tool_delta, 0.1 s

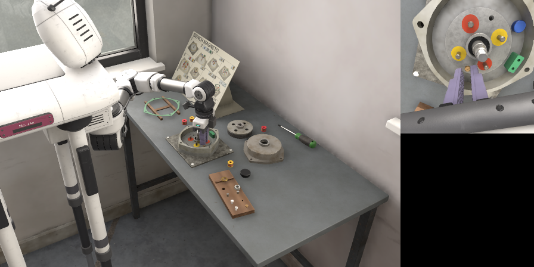R 10 1011 1397, 0 100 0, 40 0 92, 13. Base. Camera 1065, 0 57 82, 100 0 0

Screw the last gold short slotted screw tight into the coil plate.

R500499488
